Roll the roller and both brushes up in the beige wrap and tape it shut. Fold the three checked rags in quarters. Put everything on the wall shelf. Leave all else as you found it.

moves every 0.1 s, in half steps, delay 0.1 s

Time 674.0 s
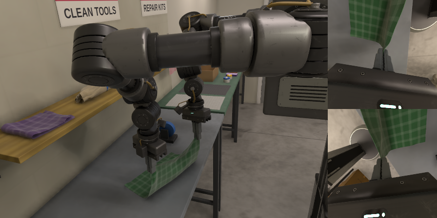C522 R525625469503599487427511567002e530520526 L480625419497600507573507432002e467518368

R506516496499498496500 L506516489491498501500
R507524492499496496500 L507524484485496501500
R502526494497496495500 L502526488482496503500e505528529
R491522508497498495500 L489520501484498503500e507532530
R482514517497500495500 L479516512487500502500
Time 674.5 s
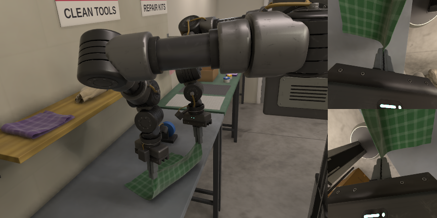C522 R526630467507599487426514566002e529524525 L481630416496600496575500434002e468524375

R476510522497500495500e513516519 L475510519489500501500
R475506524497498495500e513516519 L474504523494500500500
R477504526497500495500e511510516 L473502525494500500500
R475506524499500496500e504504506 L474506523495500503500
R476512522 L475512519497500503500
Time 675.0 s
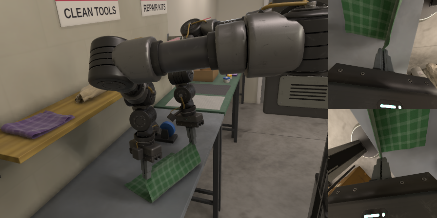C522 R519633474512598485427519565002e532527529 L473633422495599488575495434002e471525385

R477516520 L475516519499500504500
R477520520502500501500 L477518520499500504500
R478522522506500502500 L478522522499500504500e510532514
R479522520 L479522520501500504500e508536507
R479522520504500501500 L479522518501500504500
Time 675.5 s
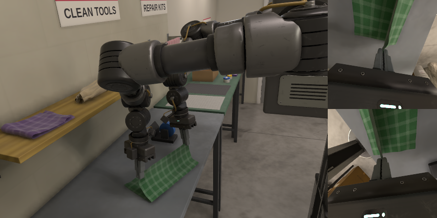C522 R513638479512598487426517565002e531530527 L467638428493599486575497434002e473532390

R479522518506500502500 L477522518501500504500
R479522520506498502500 L477524520501500504500
R479522520505498504500 L479522520503500505500
R479524520506500506500 L479524518503500505500
R479524518508500507500e505526497 L479524518504500506500
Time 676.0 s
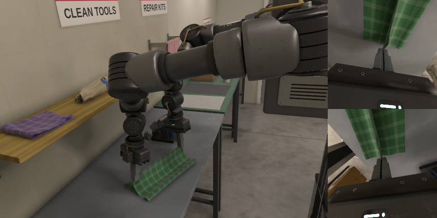C522 R507644484509599491426513566002e530533524 L461644433489599488575500434002e477537396

R479524518508500509500e508534501 L479524518504500506500e511530506
R479524520510500509500e510534501 L479526518504500506500e513534506
R479524520510500509500e507530498 L479526518504500508500e515530511
R479526518510500509500 L479526518506500508500
R482522515508500509500 L482522515504500506500
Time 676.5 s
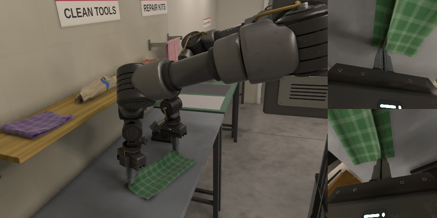C522 R501651490502600499425502566002e532541524 L455651438483598491575507434002e480545398

R488516511506500506500 L486514510503500503500
R491508508 L494508506503500503500
R497502503501500503500
hold
hold
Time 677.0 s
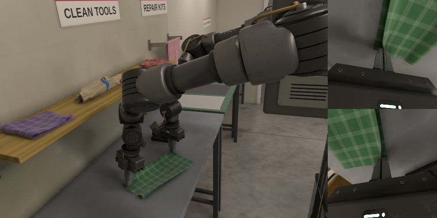C522 R499654492497600503425496566002e532543523 L453654440481598494575511434002e481547399

hold
hold
hold
R501500503
hold
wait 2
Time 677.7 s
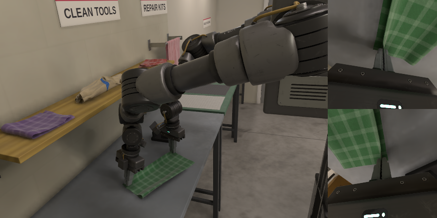C522 R499654492497600502425496566002e532543523 L453654440481598494575511434002e481547399

R497498501500500500518 L494500504
R497498503 L491500508
R497498503 L492500506
R497498503 L494500504500500500518
R497496501 L494498504
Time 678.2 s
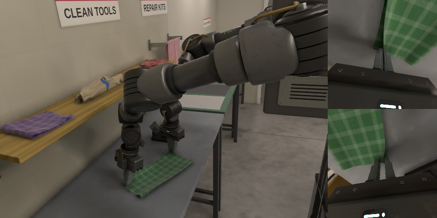C522 R498653493497600502425496566020e532543523 L452654441481598494575510434002e482547401

L496498505
R499498502 L496498505
R499498502 L496498505
R497498501 L497500503
R498496499500500500504 L497498503500500500503
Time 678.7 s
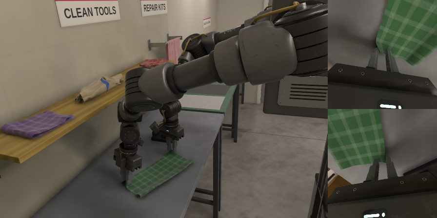C522 R498653493497600502425496566020e532542524 L450653443481598494575510434020e483548403

R498488499500502500500 L497488501502498501500
R499476497500508500511 L501476498504494499509
R497464495498516499500 L508464494507486498500
R497460491498524499500 L519458494511480499500
R497466489498532499500 L526462492515474501500
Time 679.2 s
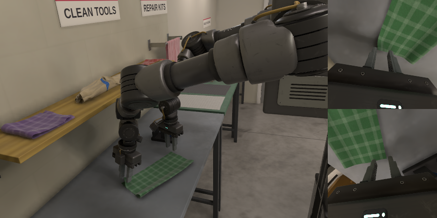C522 R497647493498600502431497572031e532538525 L451648442482598496579513441029e478542396

R499476489498534499503 L532472492515472499504
R499482489498534499500 L535476490515472499500
R499484491497536501500 L537478491517472499500
R499486491496536501500 L538480493517470499500
R499486489496536499500 L538480493515470499503
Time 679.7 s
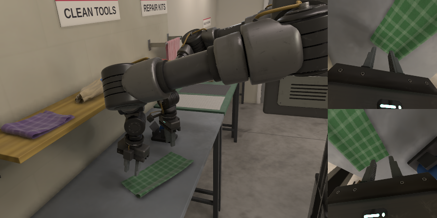C522 R497641490498600500458499591034e533537527 L460640440481598507592520466033e473540382

R501488492498536499500 L543484497517470499500
R499492496498534499503 L546488502517470499500
R500496500498536499500 L553494507517470499500
R498498499496536501500 L558496510515472499500
R499500502496534501500 L559500513515470499500
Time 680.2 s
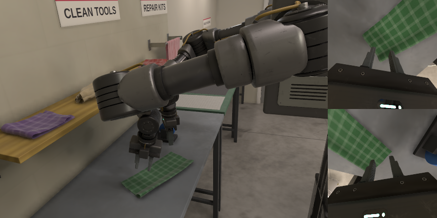C522 R496638488498600499491501600037e534539528 L473637441478596516597523496036e472544376

R501500503498534499500 L560500515517470499500
R501502503498536499500 L560500515517470499500
R499502502497536501500 L560500515517470499503
R501502503497534501500 L559502519516470501500
R501504503498534499500 L562504522517470499500
